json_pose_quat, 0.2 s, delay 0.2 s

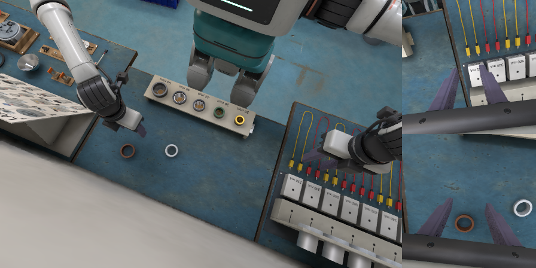R 498 -178 70, -1 0 -100, 0 100 0, 67. L 381 385 163, 0 0 -100, 1 100 0, 43. Base. Camera 600 97 720, -27 -8 -96, -41 91 4
{"right": {"position": [0.498, -0.178, 0.070], "rotation": [0.006, -0.002, -1.000, 0.000], "gripper": 0.067}, "left": {"position": [0.381, 0.385, 0.163], "rotation": [0.001, 0.005, 1.000, 0.001], "gripper": 0.043}, "base": [0.000, 0.000, 0.000]}

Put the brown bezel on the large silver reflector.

{"right": {"position": [0.564, -0.180, 0.047], "rotation": [0.002, -0.001, -1.000, 0.001]}, "left": {"rotation": [0.000, 0.005, 1.000, 0.000]}}
